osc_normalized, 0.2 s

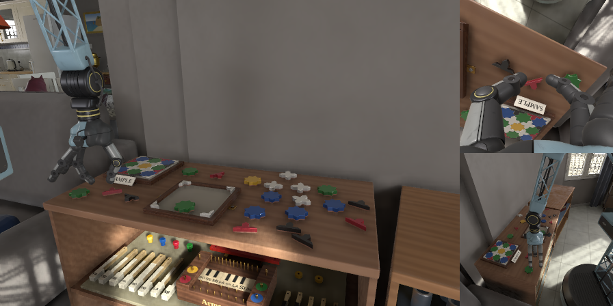R 576 -55 79, 1 0 -100, -1 100 0, 34, tips 0 -30 176, 30 125 157, 0 28 178, -30 125 157. Base. Camera -278 -477 422, 95 4 -31, 3 -100 -4

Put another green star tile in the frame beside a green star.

[0.091, 0.294, -0.014, -0.003, 0.001, -0.002, 0.56, 0.000, 0.000, 0.000, 0.000, 0.000, 0.000, 0.000, 0.000, 0.000, 0.000, 0.000, 0.000, 0.000, 0.000, 0.000]
